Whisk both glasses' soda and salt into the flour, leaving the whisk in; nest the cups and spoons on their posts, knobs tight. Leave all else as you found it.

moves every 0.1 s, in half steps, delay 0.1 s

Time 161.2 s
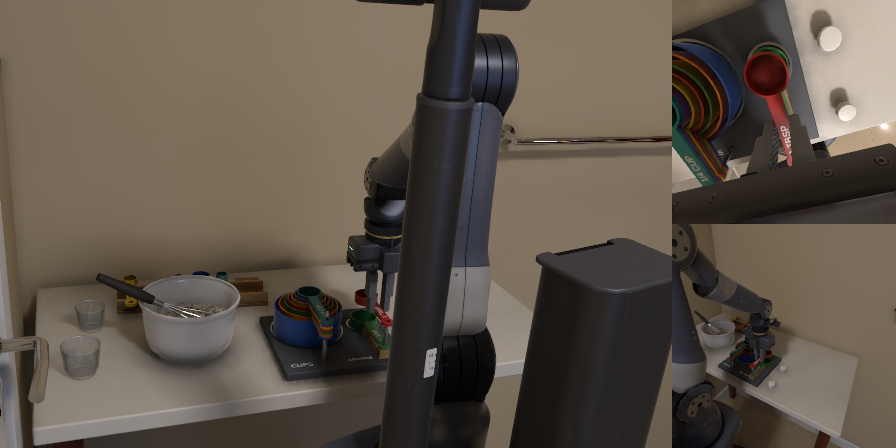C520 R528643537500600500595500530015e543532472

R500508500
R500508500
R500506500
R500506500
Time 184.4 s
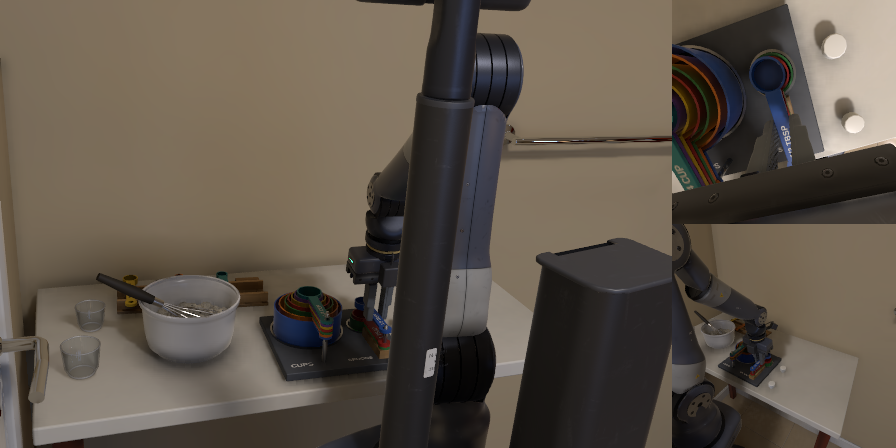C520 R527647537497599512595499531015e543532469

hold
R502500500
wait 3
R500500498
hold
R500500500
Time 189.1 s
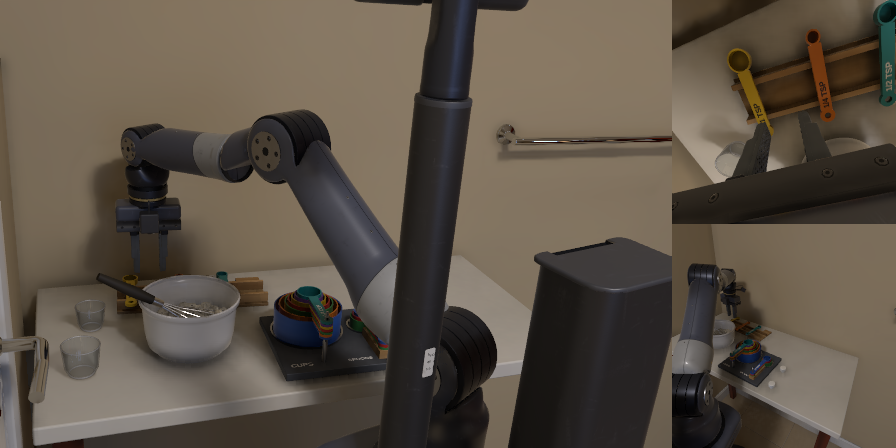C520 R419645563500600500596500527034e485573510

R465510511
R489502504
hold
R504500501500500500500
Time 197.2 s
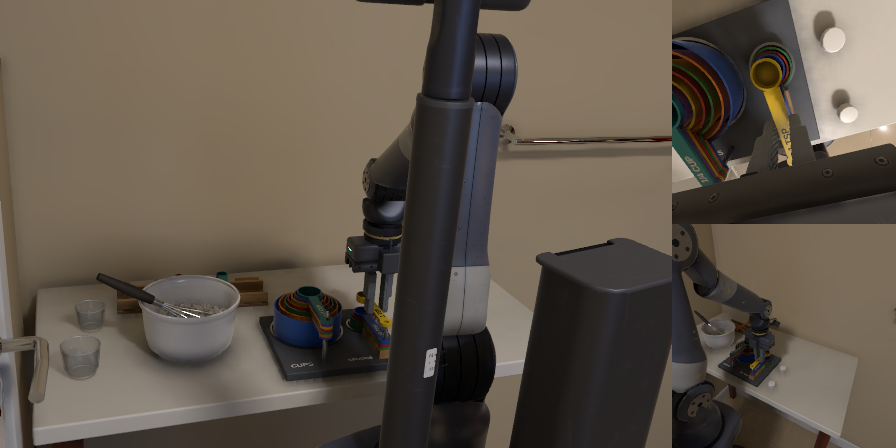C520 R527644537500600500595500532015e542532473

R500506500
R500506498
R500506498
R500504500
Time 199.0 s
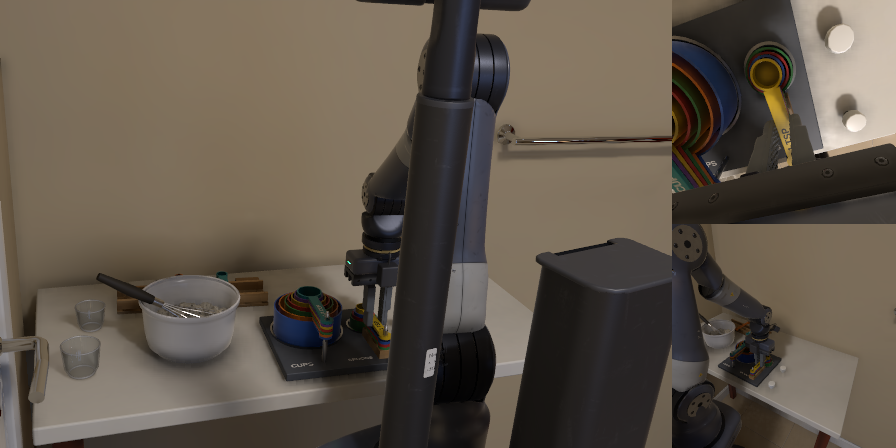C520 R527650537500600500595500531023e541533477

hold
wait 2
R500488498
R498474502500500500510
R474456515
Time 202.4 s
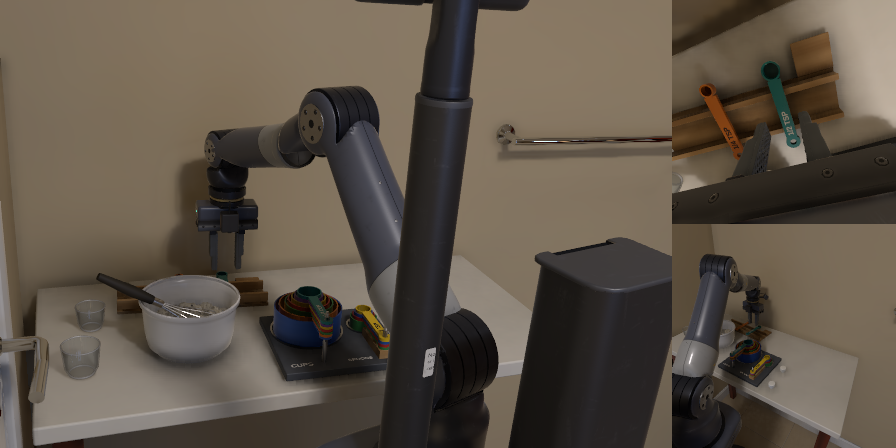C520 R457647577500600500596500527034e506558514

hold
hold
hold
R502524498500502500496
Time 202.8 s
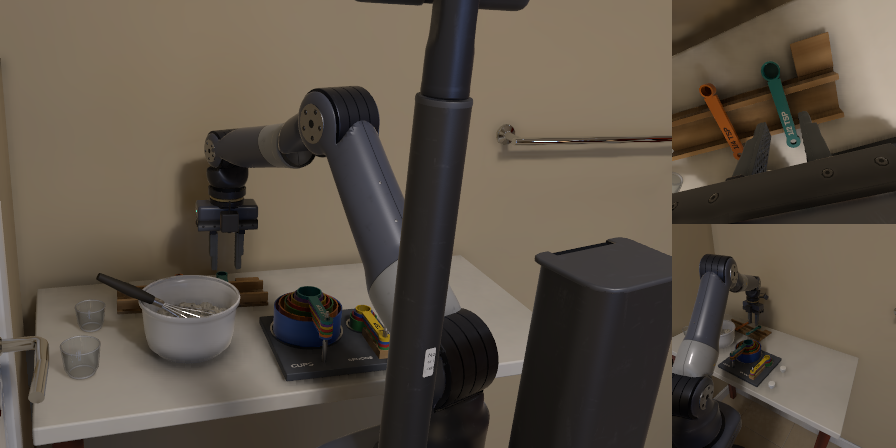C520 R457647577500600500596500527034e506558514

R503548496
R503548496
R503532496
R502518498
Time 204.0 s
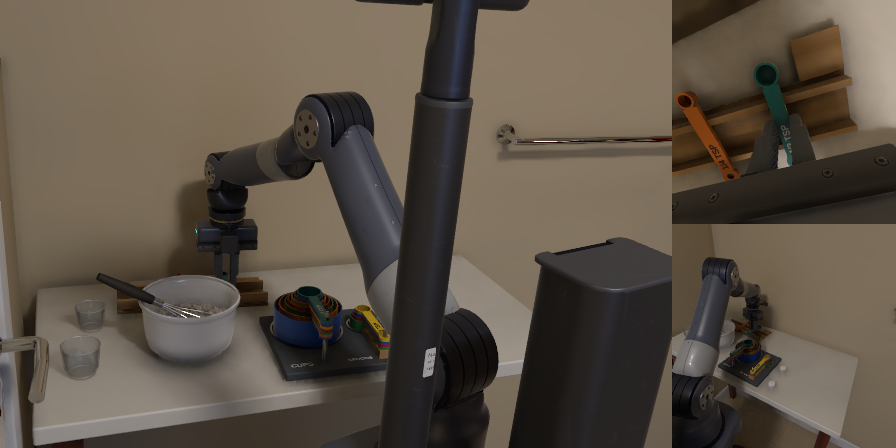C520 R457657576500600500597500526015e504560515

hold
hold
hold
R502484498
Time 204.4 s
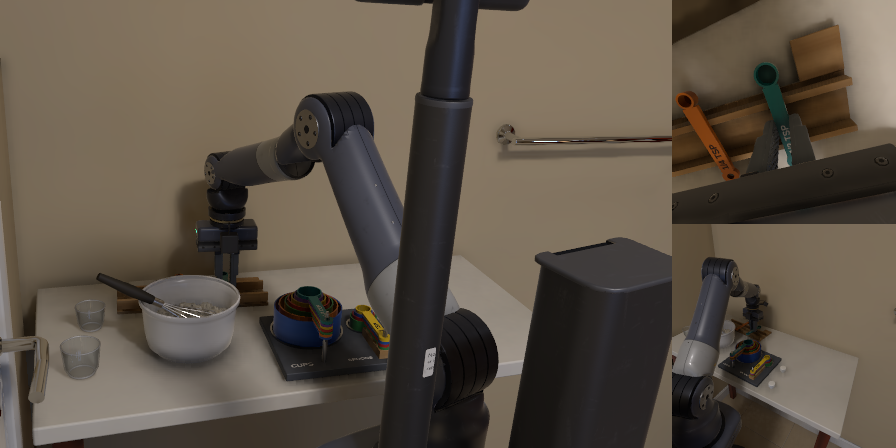C520 R457657576500600500597500526015e504560515

R505468497
R528450483
R557444469
R582444456500498502500
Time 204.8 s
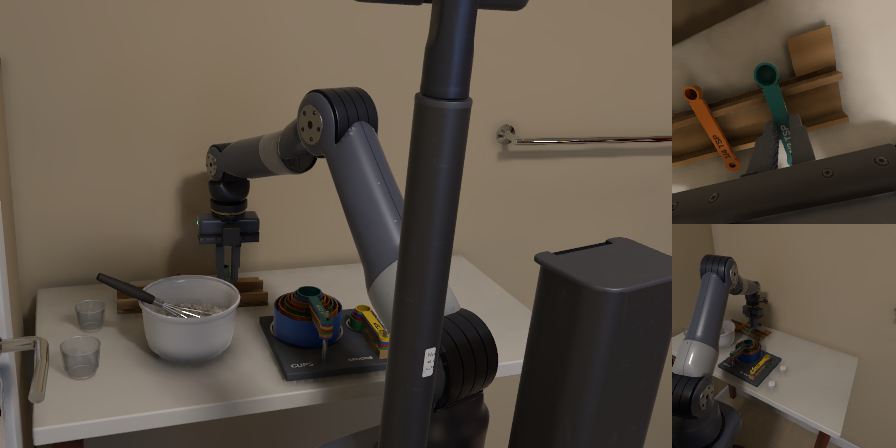C520 R461649574500600501597500526015e510553510

R595448446
R602450441498498500500
R604454441498498498500
R604466439498498498500
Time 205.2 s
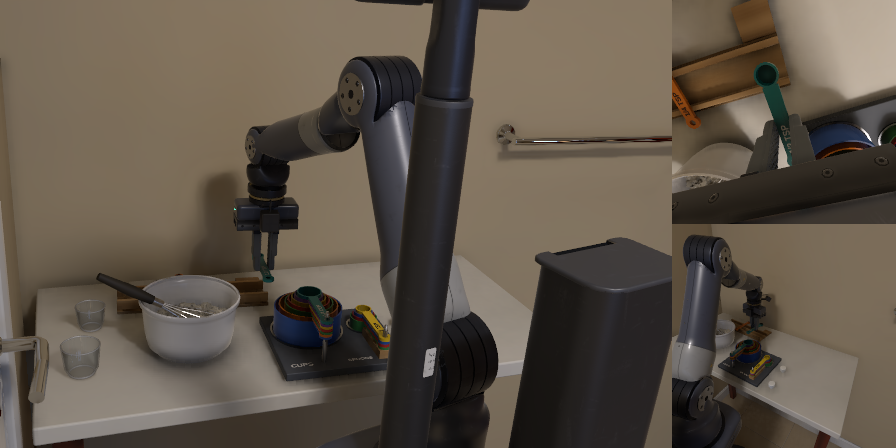C520 R481638563499600500596501527015e525540496

R606478438
R608492438500498500500
R610502439500496500500
R610510439
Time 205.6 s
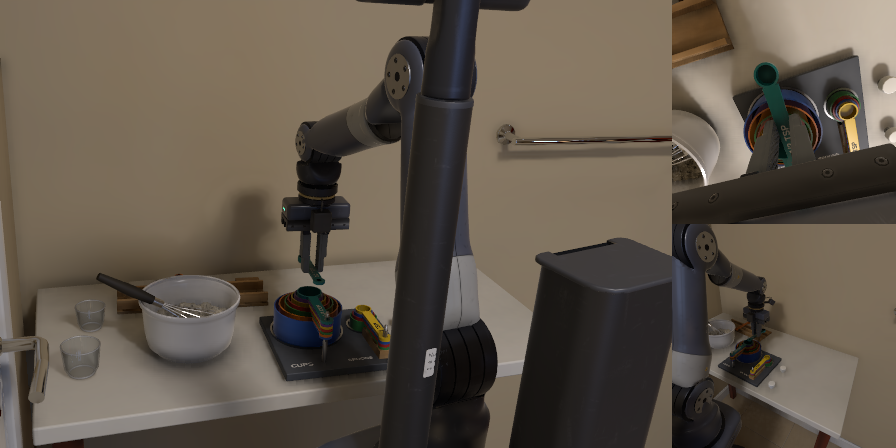C520 R504635550499600500596501529015e537533480

R606516440498498498500
R588526450498498498500
R564532464
R535532480
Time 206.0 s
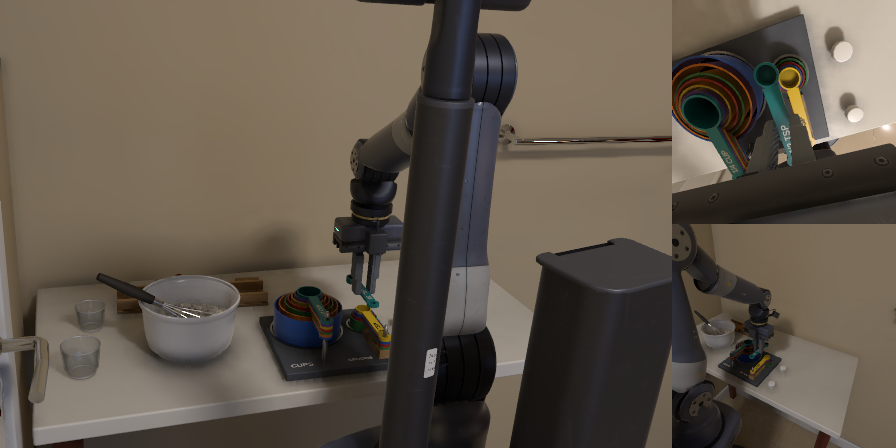C520 R525639538499600500595501531015e543532470

R511524494
R502512500
hold
R500500500
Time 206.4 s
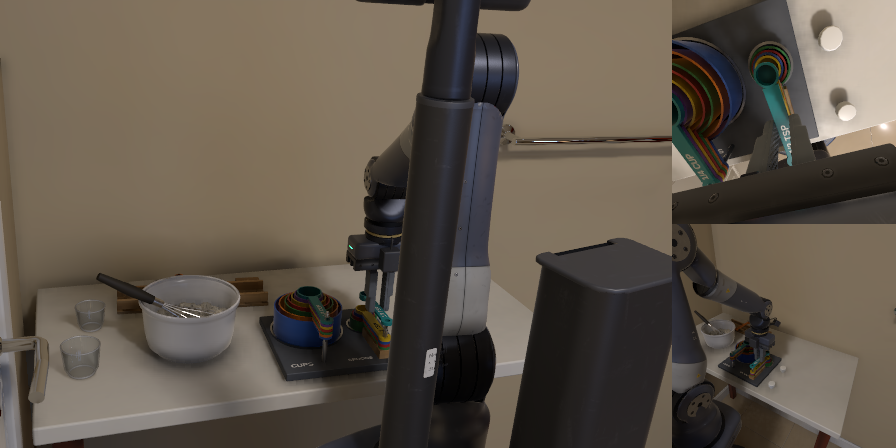C520 R528643537500600500595500531015e543532471

hold
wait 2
R500500502
hold
hold
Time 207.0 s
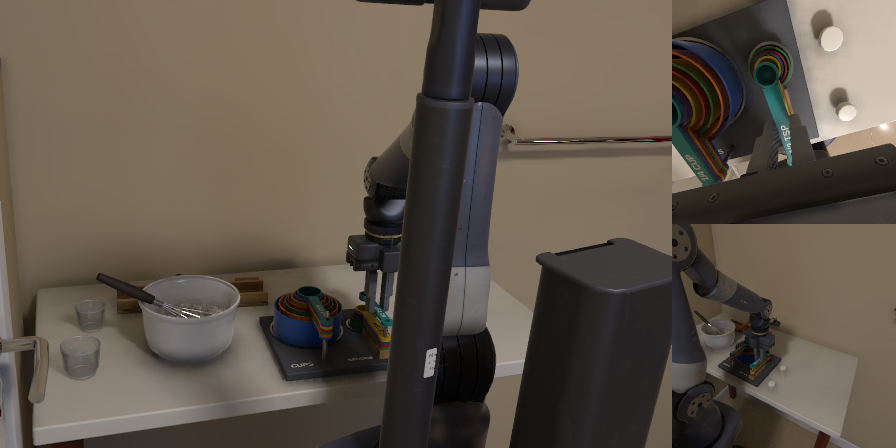C520 R528643537500600500595500531015e543532472

R500500500
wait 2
R500502500
R500506500
R500510500
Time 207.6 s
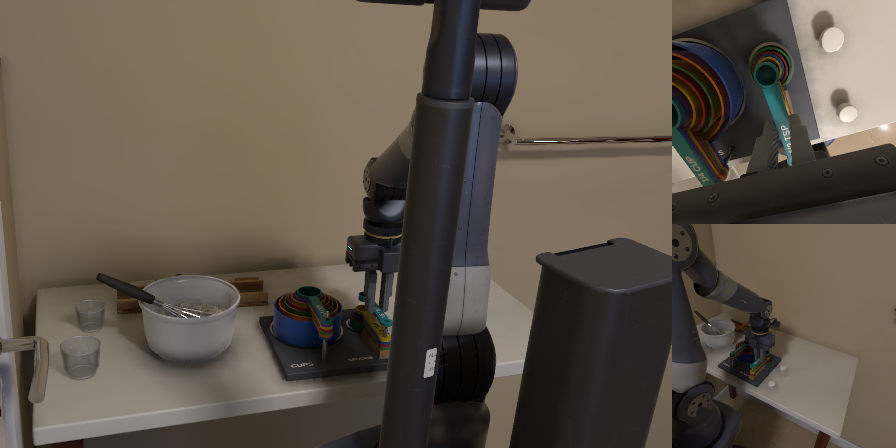C520 R527644537500600500595500531015e542532472

R500510500
R500508500
hold
R500504500
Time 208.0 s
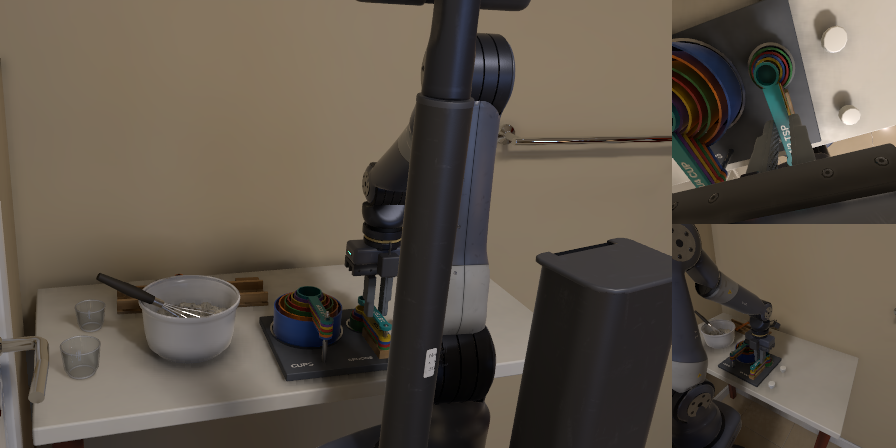C520 R527646537500600500595500531015e542532474

R502506500
R502506498
R500508498
R500510500
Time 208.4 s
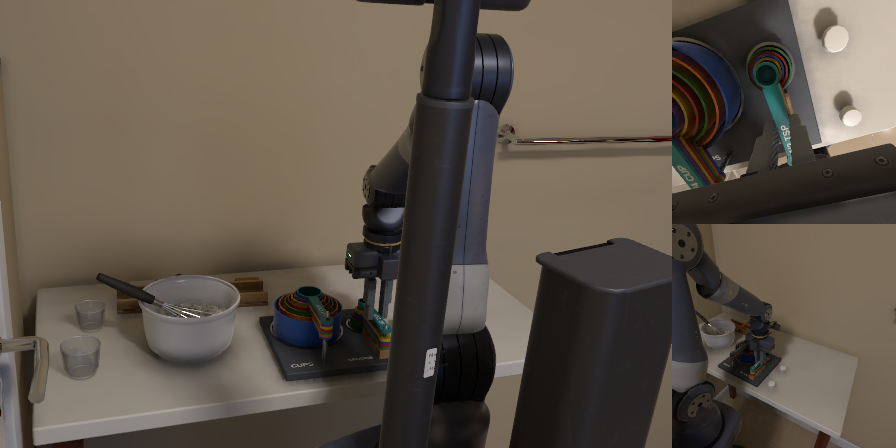C520 R527647537500600500595500531015e542532474

R500508500
R500504500
R500502500
hold
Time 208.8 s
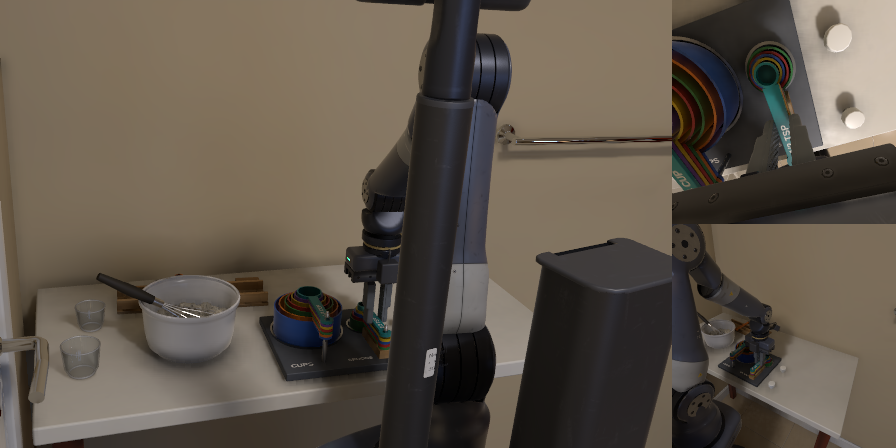C520 R527649537500600500595500531015e542532476

hold
R502500500502500500510
R502500500502500500509
hold
hold
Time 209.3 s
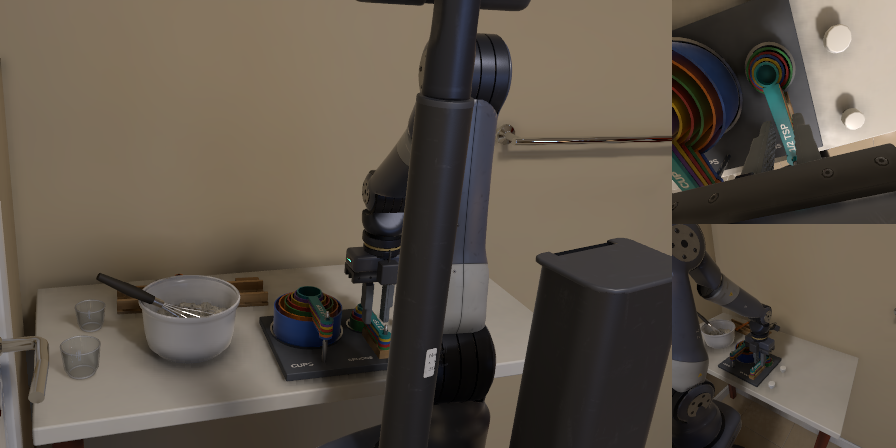C520 R527649537500600501595500531025e542532476

hold
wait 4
R500488500
R496474501500500500510
R471458511
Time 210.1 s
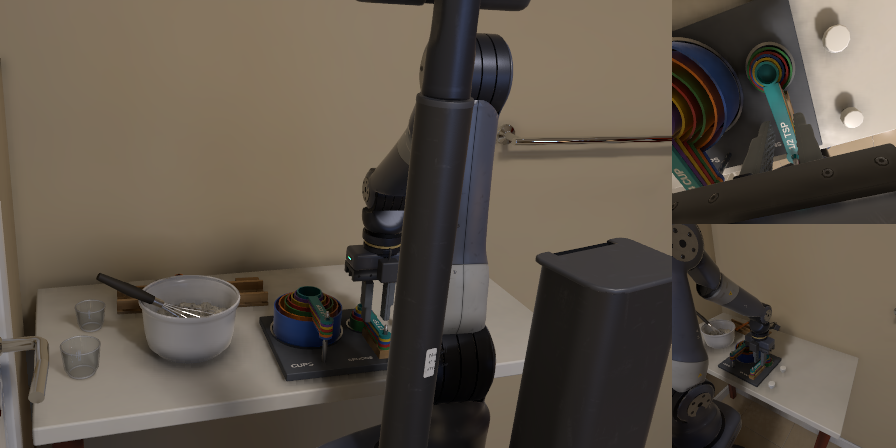C520 R527647537500600500595500531024e542532475

R442448523
R414452533
R396466540498502500500
R387482544
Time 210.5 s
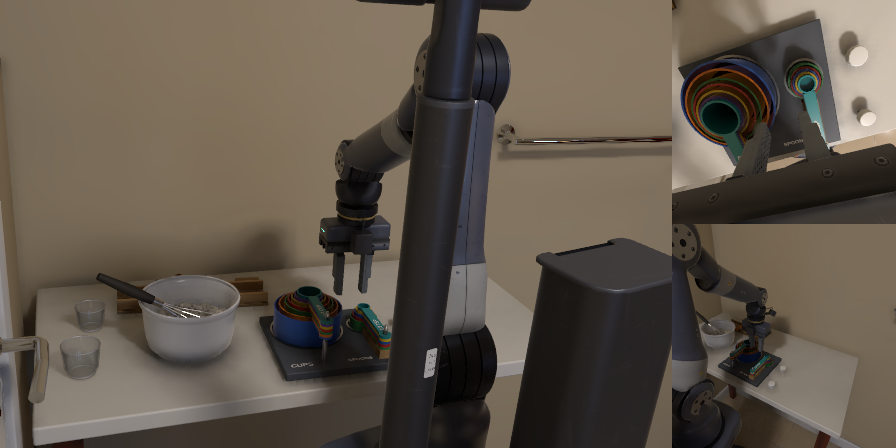C520 R509636543500600500595500530034e538533477

R385496546500502500500
R383508546
R383518544502502502500
R385522544
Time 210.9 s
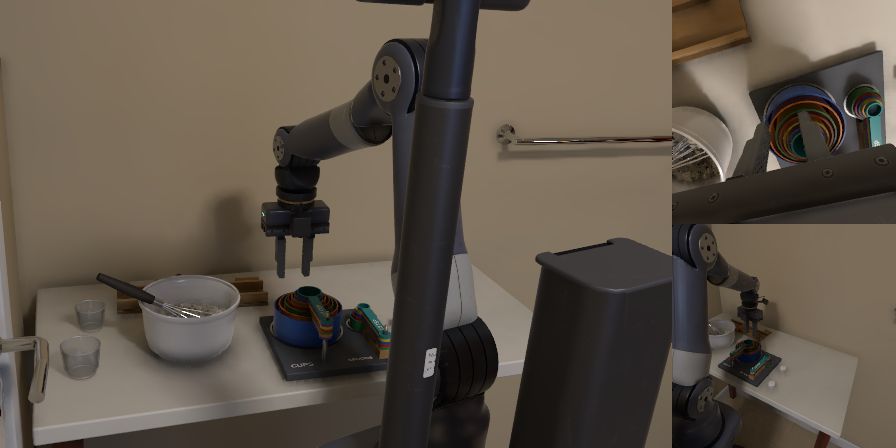C520 R484637553501600500596499529034e526538491

R385522546500502502500
R382524548
R383524546500502502500
R387522544502502502500
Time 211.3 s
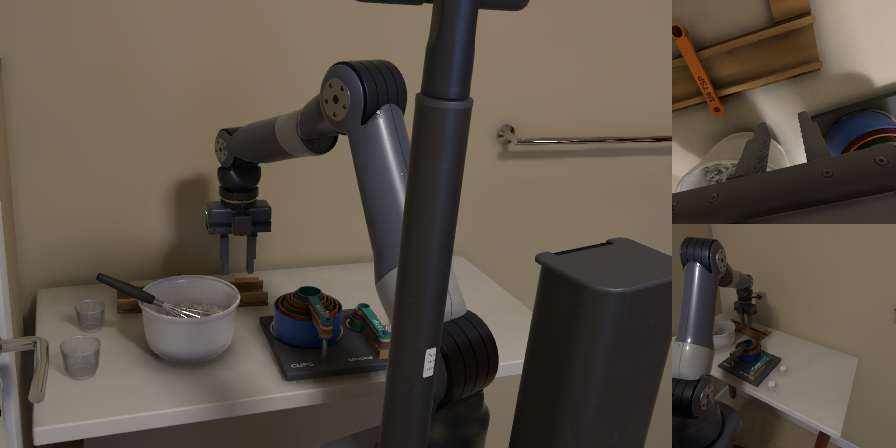C520 R461642561501600499596500528034e513546501

R389522543502502502500
R409518535
R436514526
R469506514
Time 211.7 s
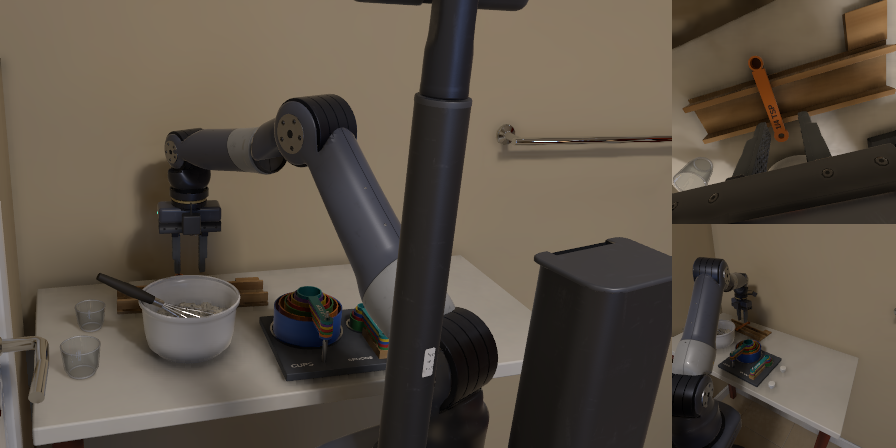C520 R438647570500600500596500527034e496563512

hold
R502498500
R502498500500502500500
hold
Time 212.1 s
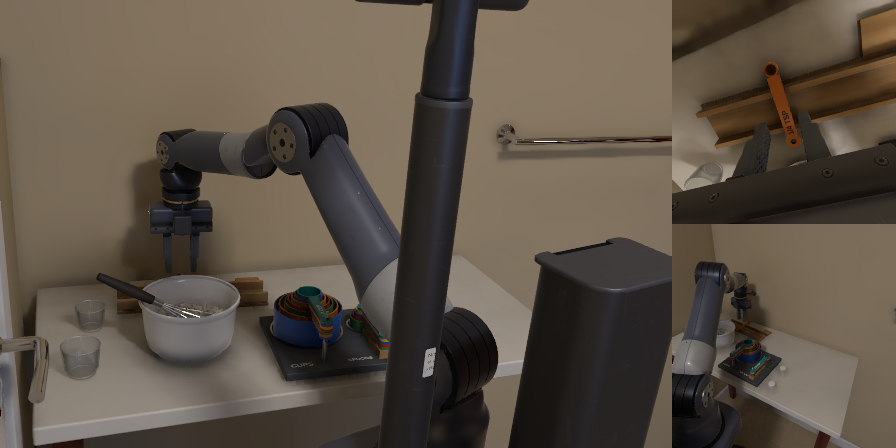C520 R437647571500600500596500526034e495565513

hold
hold
hold
R504498499
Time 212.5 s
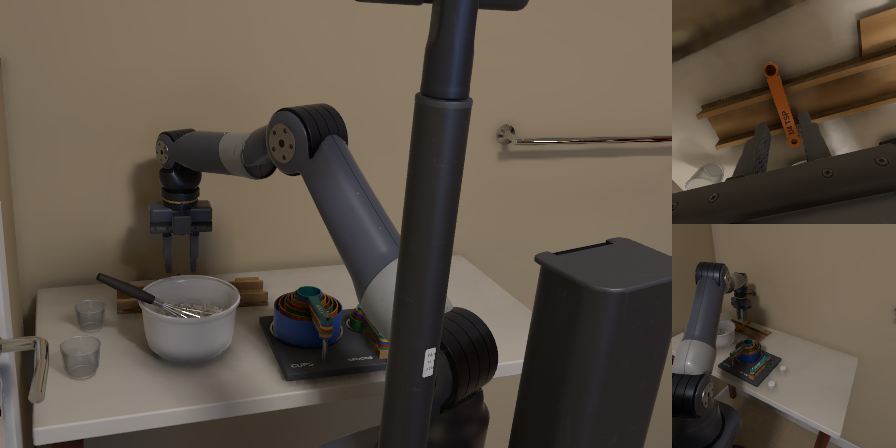C520 R437647571500600500597500526034e495565513

R504496499
hold
hold
hold
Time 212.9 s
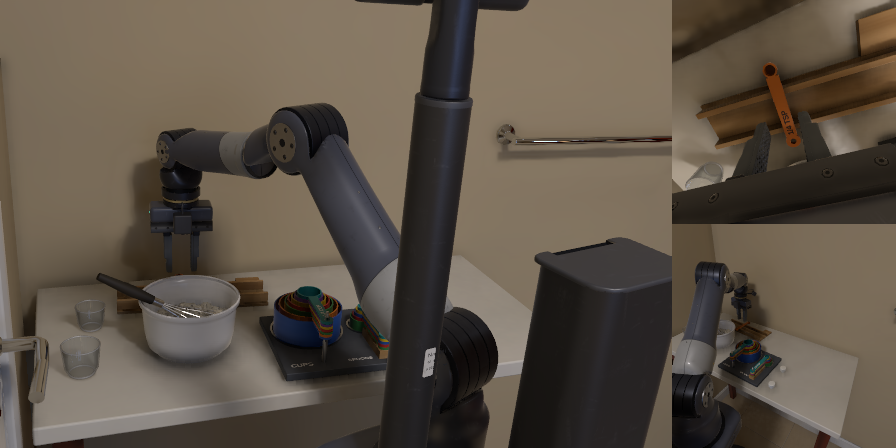C520 R437647571500600500597500526034e495565513

hold
hold
R502516498500500500496
R502534498
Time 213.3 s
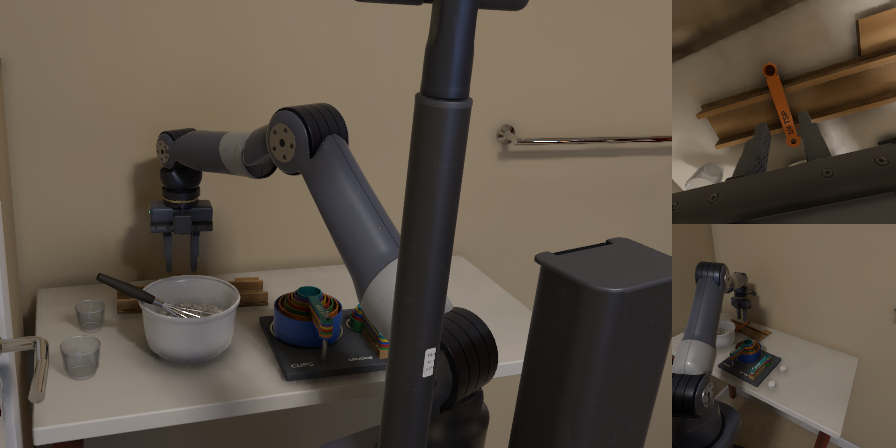C520 R437648571500600500597500526030e495565513

R502536498
R500528498
R502524498
R502520498
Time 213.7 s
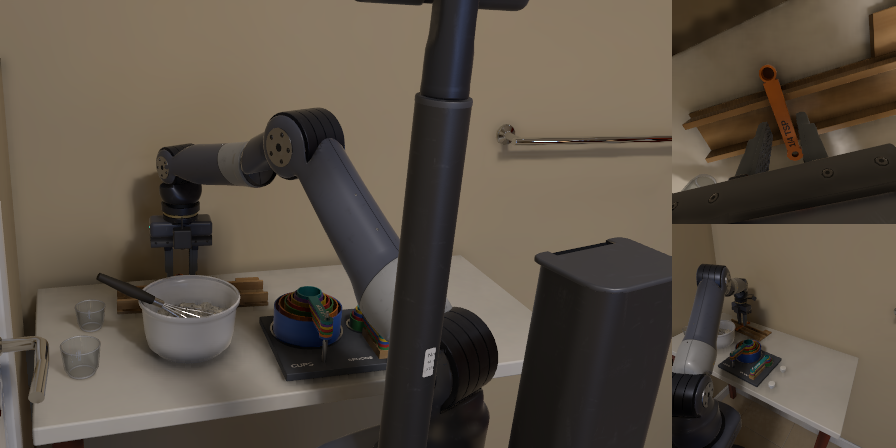C520 R437655570500600500597500526030e494567514

R502510498
hold
hold
R502498500502500500479
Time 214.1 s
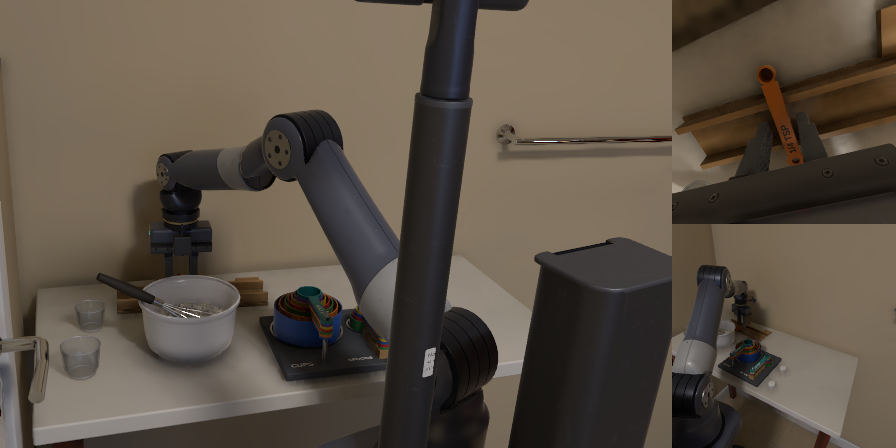C520 R437657570500600500597500526030e493568514

hold
hold
hold
hold
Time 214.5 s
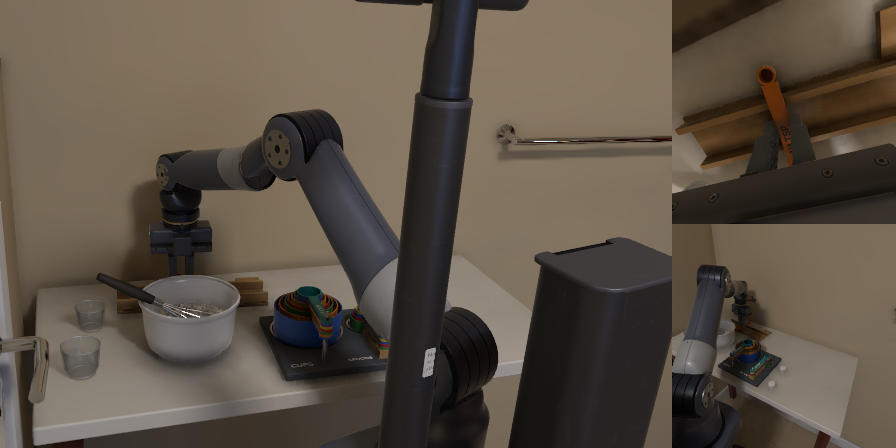C520 R437657570500600501597500526015e493567514

hold
R502498498500500500494
hold
hold
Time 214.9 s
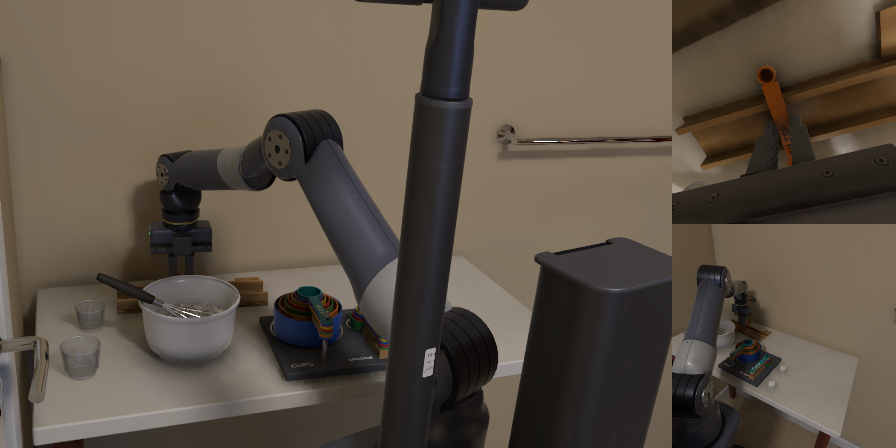C520 R437657570500600501597500526015e493567514

hold
hold
hold
hold
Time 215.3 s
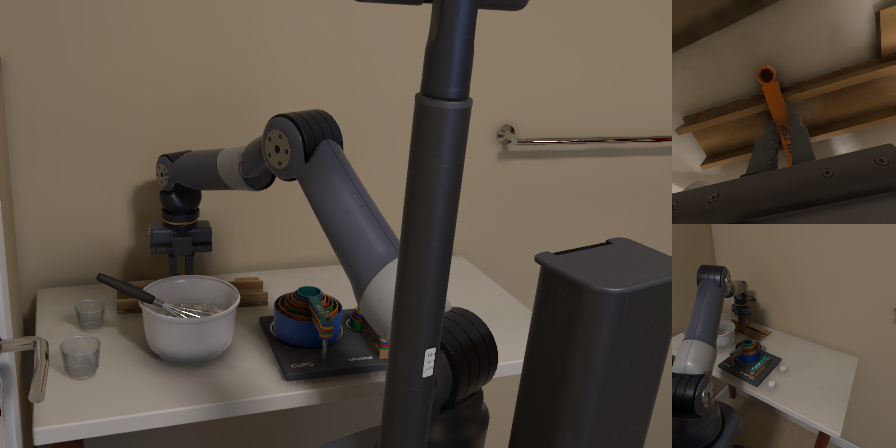C520 R437657570500600501597500526015e493567514

hold
hold
R502482498
R504464499
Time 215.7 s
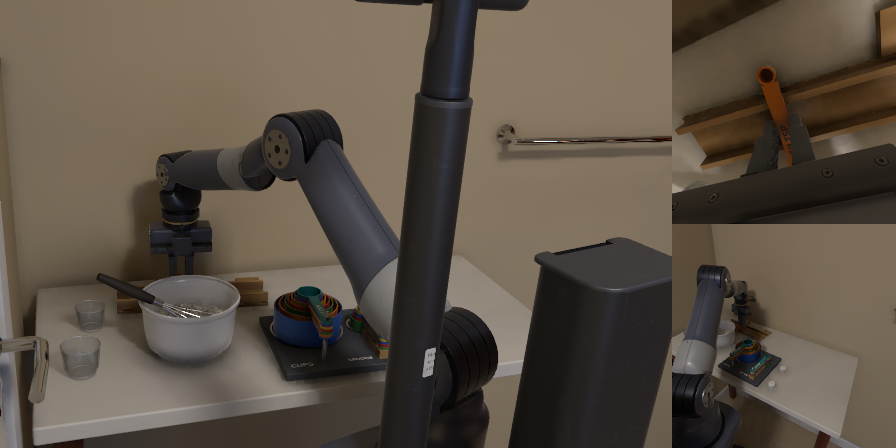C520 R437656570500600500597500526015e493567514

R516438493
R533422488
R555414481
R575424472498498500500
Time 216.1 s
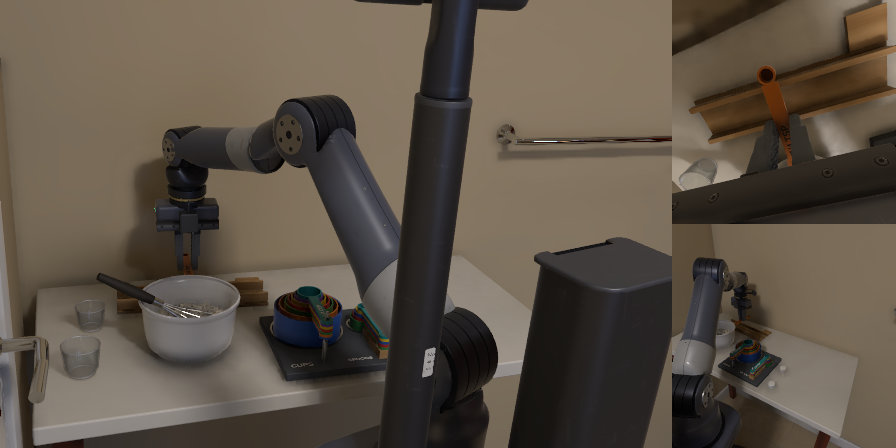C520 R443640568500600501597500526015e500557509

R593454464
R606482460500498500500
R613496458500498500500
R615498456
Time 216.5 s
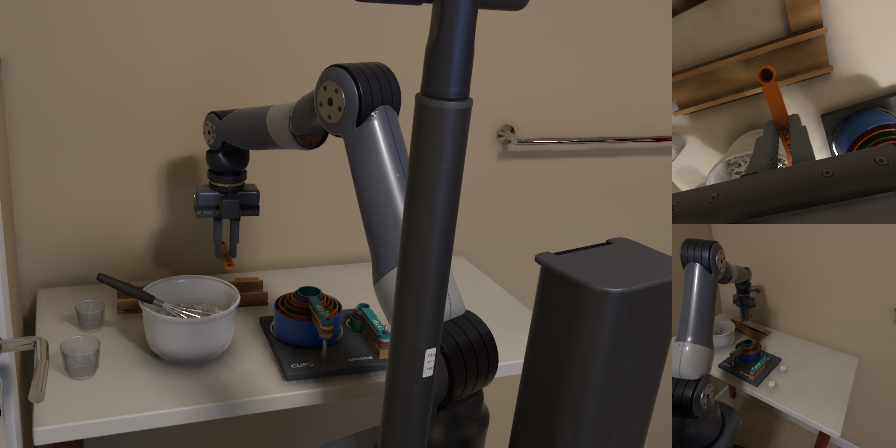C520 R465634560499600501596500528015e516544498

R613498458498498500500
R611498457
R613498456500498498500
R613500458500498498500
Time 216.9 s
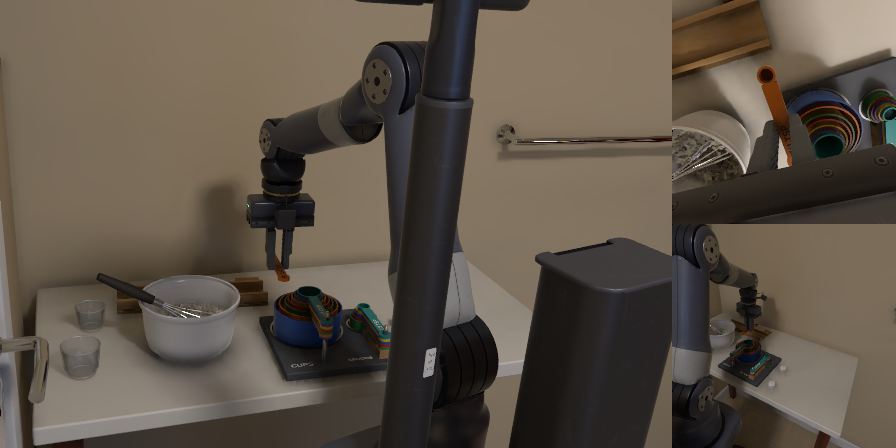C520 R489634551499600500596500529015e530536487

R610502459
R610504459500498500500
R610510459
R606516458500498498500
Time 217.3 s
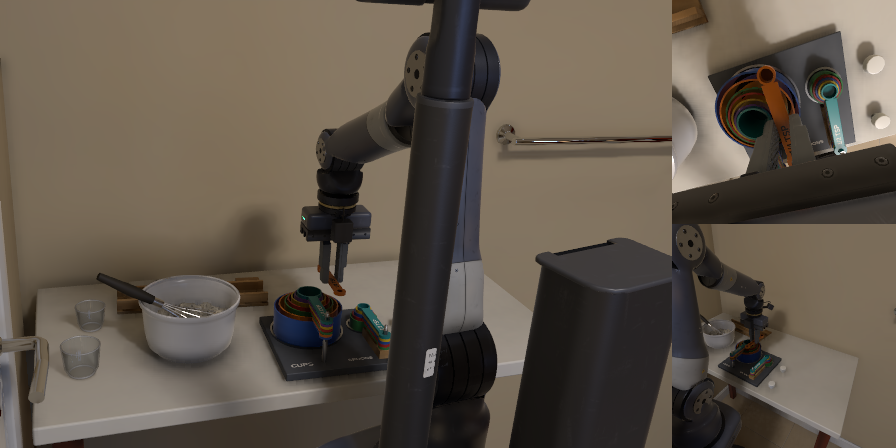C520 R513635542499600501595501530015e540532474

R586524467498498498500
R564532476
R533530490
R511524498
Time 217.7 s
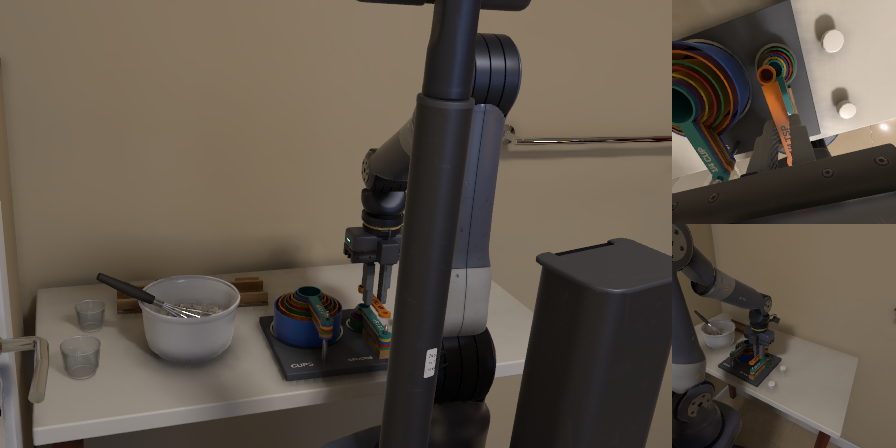C520 R527641537500600500595500531015e543532470

R502514500
hold
hold
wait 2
R498500502
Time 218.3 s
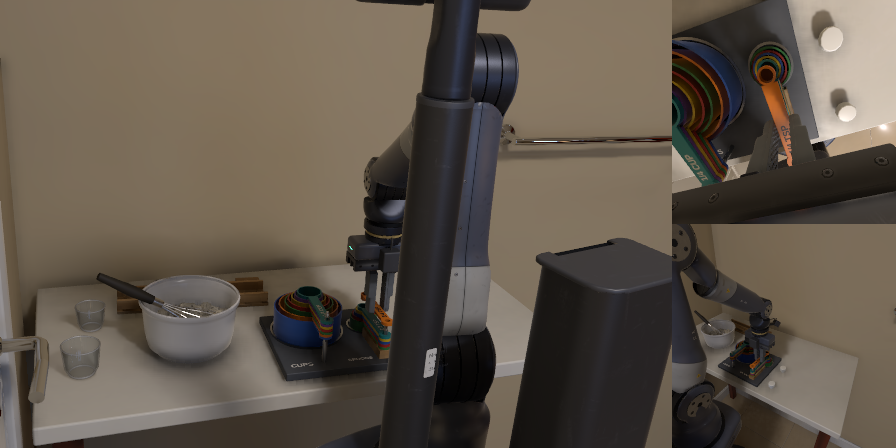C520 R528643537500600500595500531015e543532472

hold
hold
hold
R500502500
R500506500502500500500
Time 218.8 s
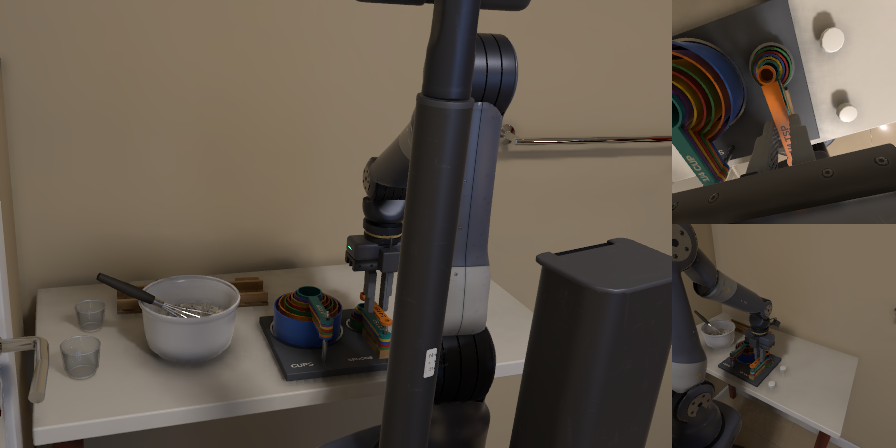C520 R527643537500600500595500531015e543532472

R500510500
R500510500
R502508500
R502506500
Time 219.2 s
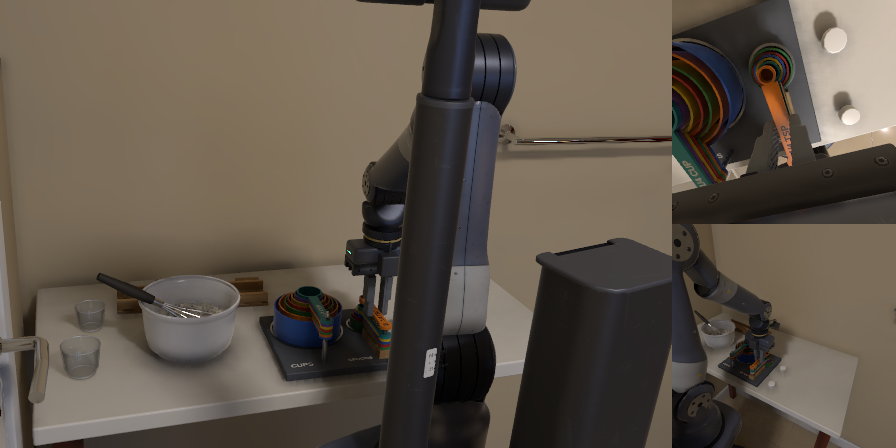C520 R527646537500600501595500531015e542532473

R500504500
R500504500
R500506500
R500506500
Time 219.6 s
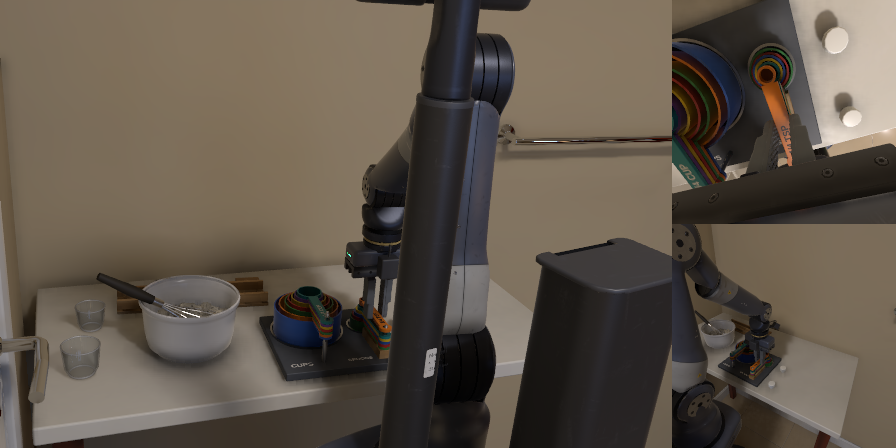C520 R527647537500600501595500531015e542532474

R500506500
hold
hold
hold
R502498500500500500510
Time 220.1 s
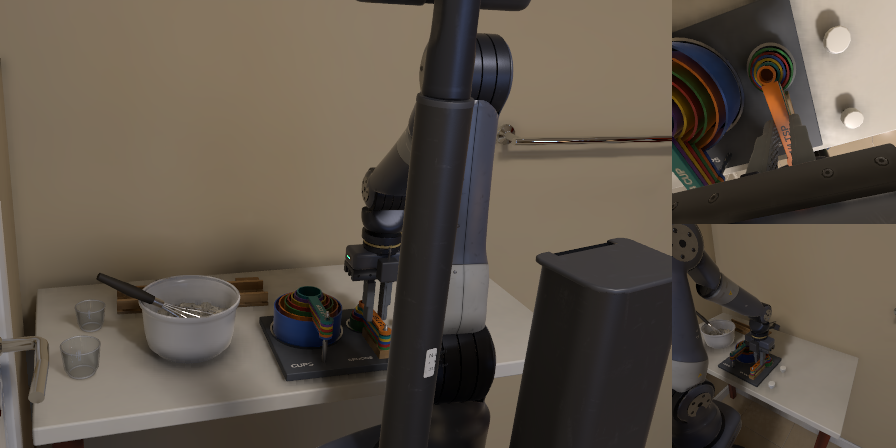C520 R527648537500600501595500531015e542532475

R502498500500500500509
hold
hold
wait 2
R500488498
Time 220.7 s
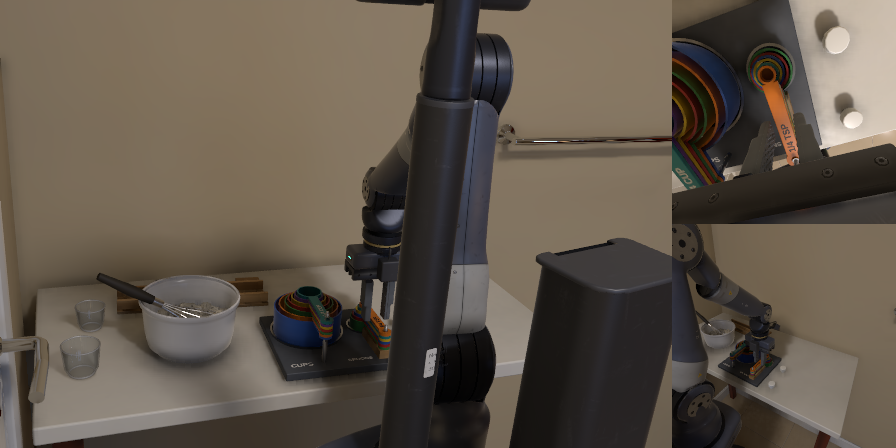C520 R527647537500600501595500531024e542532475

R502478500500496500520
R508474512500476500500
R517480526500454500500
R525492540500434500500
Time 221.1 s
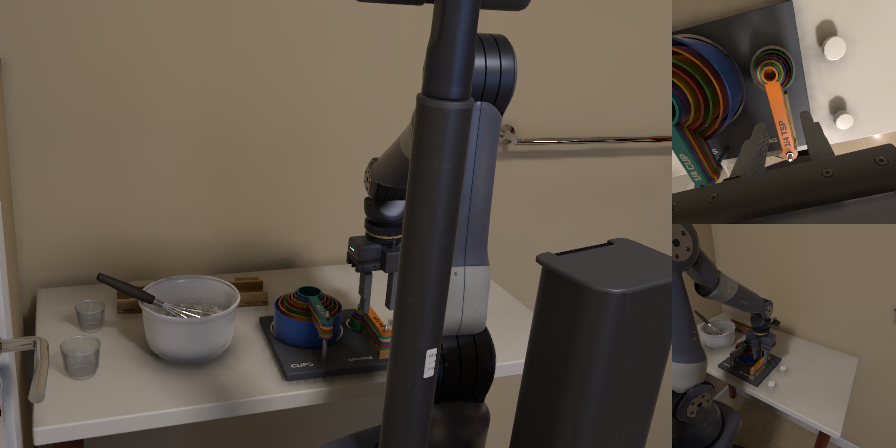C520 R528643539500600501590500543042e542532473

R530504545500422500500
R531510547498414500500
R533512550500412500500
R531516547500416500500
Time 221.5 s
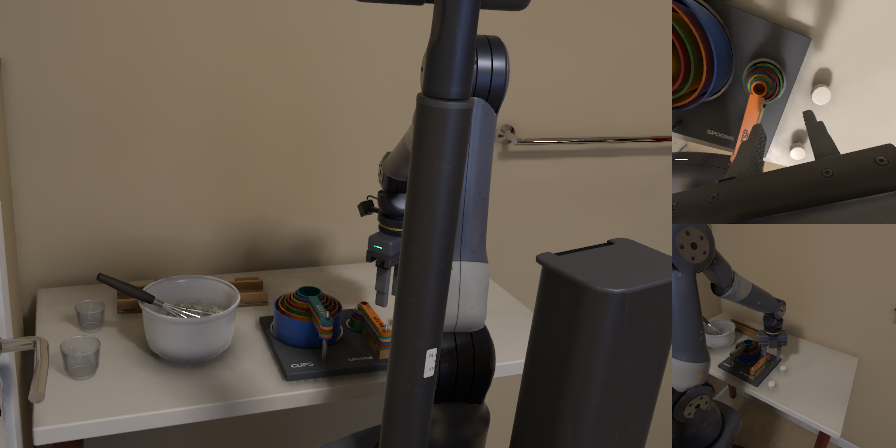C520 R536644550500600500544500590044e543534483

R530520545500420500500
R523518535500434500500
R517512526502452500500
R510506512502476500500
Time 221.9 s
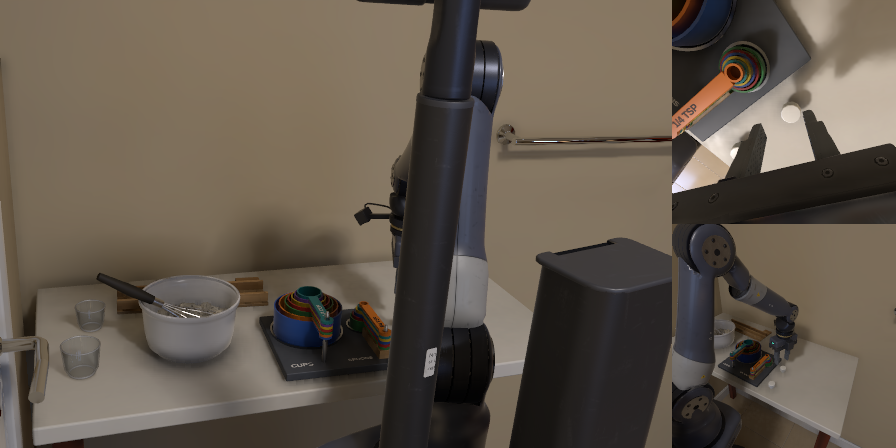C520 R541648557500600500500500600044e543536490

R504502503
hold
hold
R500518500500486500494
R502538500500472500500
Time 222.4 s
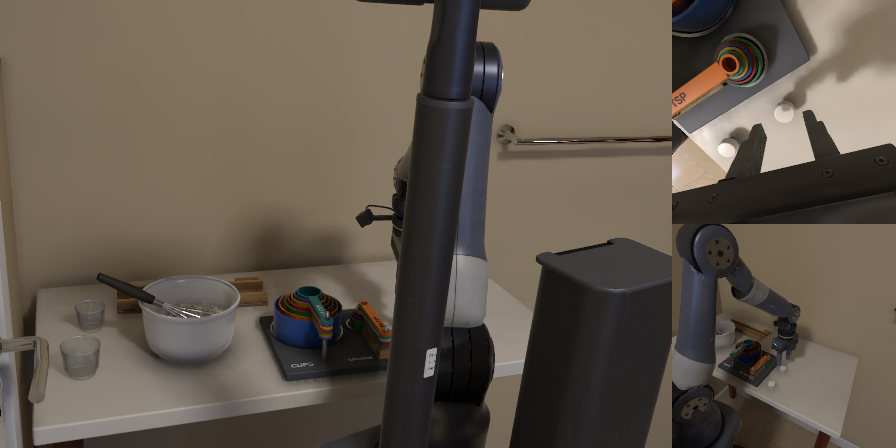C520 R541649558500600500493500600043e544537493

R502542500500472500500
R502534500500482500500
R500528500500490500500
R500522500
